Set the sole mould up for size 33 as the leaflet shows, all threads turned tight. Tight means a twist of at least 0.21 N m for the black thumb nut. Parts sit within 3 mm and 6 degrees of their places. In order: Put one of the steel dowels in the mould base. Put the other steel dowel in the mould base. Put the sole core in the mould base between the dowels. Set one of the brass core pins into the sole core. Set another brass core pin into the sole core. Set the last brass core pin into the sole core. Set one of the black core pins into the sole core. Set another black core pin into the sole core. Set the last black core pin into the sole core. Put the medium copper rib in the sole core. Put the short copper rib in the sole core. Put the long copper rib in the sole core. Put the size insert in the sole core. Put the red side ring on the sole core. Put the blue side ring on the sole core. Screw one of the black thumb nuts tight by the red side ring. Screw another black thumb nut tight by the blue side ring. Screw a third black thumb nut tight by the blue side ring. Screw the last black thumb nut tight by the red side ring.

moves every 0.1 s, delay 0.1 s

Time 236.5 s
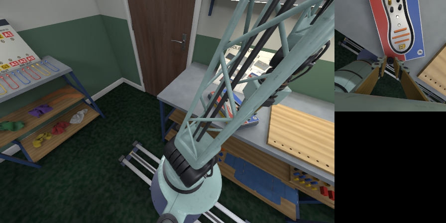C551 R601629340500600500594500465027e551444304

R500500500500540500500
R500500500500540500500
R500500500500540500500
R500500500500539500500
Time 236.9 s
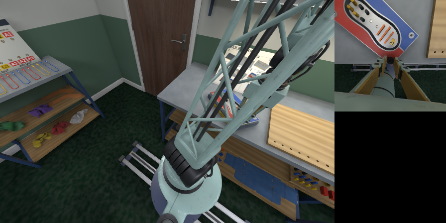C551 R601629340500600500563500422027e551444304

R500500500500540500500
R500500500500540500500
R500500500500540500500
R500501500500540500500
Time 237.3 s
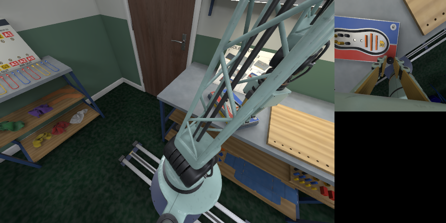C551 R601629340500600500506500400027e551444304

R500501500500540500500
R500501500500540500500
R500501500500540500500
R500501500500540500500
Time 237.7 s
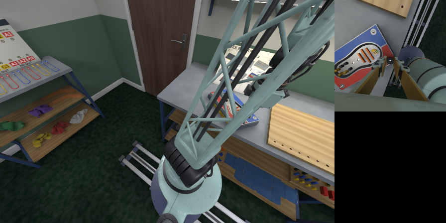C551 R601629340500600500448500415027e551444304

R500501500500539500500
R500501500500539500500
R500501500500540500500
R500501500500540500500
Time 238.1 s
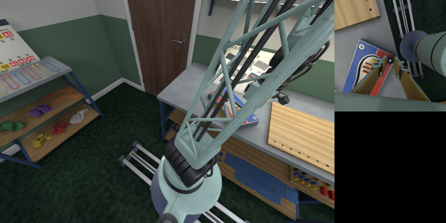C551 R601629340500600500408500460027e551444304

R500501500500540500500
R500501500500540500500
R500501500500540500500
R500501500500540500500
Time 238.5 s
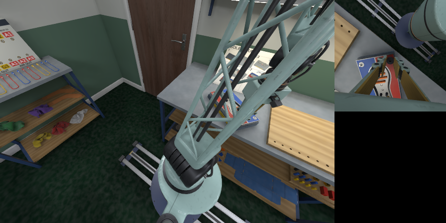C551 R601629340500600500402500521027e551444304

R500501500500540500500
R500501500500534500500
R500501500500518500500
hold
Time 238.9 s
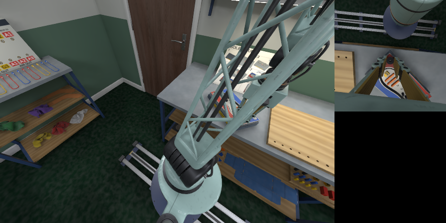C551 R601629340500600500422500562027e551444304

hold
R500501500500498500511
R500501500500496500500
R500501500500489500500
